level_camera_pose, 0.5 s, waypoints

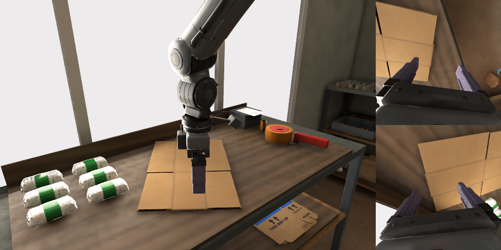R 16 333 977, 0 97 -26, 1 -26 -97, 94. L 16 330 530, 0 100 0, 0 0 -100, 94. Base. Camera 1325, -1 35 94, 100 3 0
R504583494500597474501474403094 L504583382500600500500500400094 B500500500

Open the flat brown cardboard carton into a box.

R504588493500596474501474404060 L504588383500600500500500400054
